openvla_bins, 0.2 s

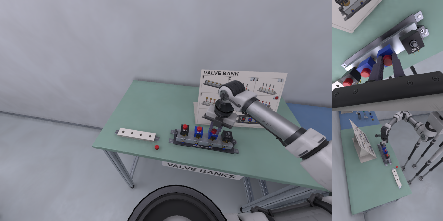R 222 91 617, 0 69 72, 86 37 -36, 21. Base. Camera 613, 0 -69 -72

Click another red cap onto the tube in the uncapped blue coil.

129 128 128 128 127 129 83 128 128 128
